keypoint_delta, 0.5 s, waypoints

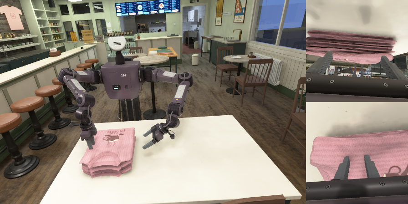R -407 639 830, 0 100 1, -1 -1 100, 33. L -91 652 860, -82 58 0, 0 0 -100, 108. Base. Camera 752, -3 42 91, 100 7 0

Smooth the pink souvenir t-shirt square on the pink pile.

R499506480500500498500500498 L500500500 B500500500
